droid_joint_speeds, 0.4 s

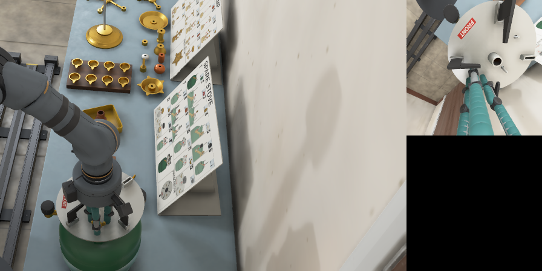R joints 38 -33 19 116 -13 52 165, 505 -120 273, 1 0 -100, 5 100 0, 27. Torso joints 832. Camera 568 -783 1391, 13 64 -76, 99 -3 15

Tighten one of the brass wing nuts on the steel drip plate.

[0.04, -0.03, -0.08, -0.13, -0.07, 0.25, -0.62, 0.79, 0.000]
